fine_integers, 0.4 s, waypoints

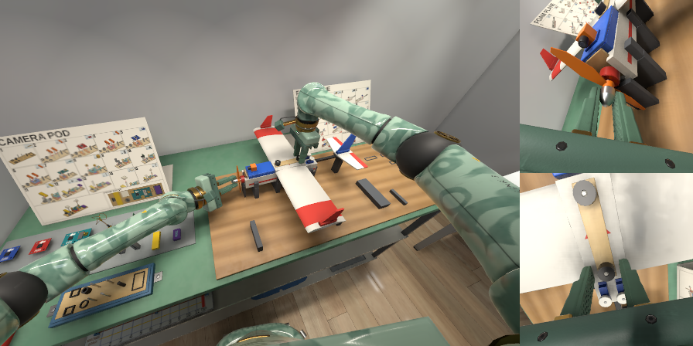R 607 -219 148, 0 0 -100, 99 17 0, 32. L 563 28 99, 58 -78 -24, -50 -10 -86, 17. Base. Head -8 46. Camera 151 -11 563, 69 -10 -72, -14 -99 0
60734,-21891,14841,20198,24042,-15,3193,56272,2840,9864,-12690,20419,-18679,1694,0,0,0,-1382,8054

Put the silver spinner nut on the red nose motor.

60672,-21851,14919,20228,24080,93,1393,56203,2680,9996,-12655,20414,-18753,0,-5,19,0,-1377,8062
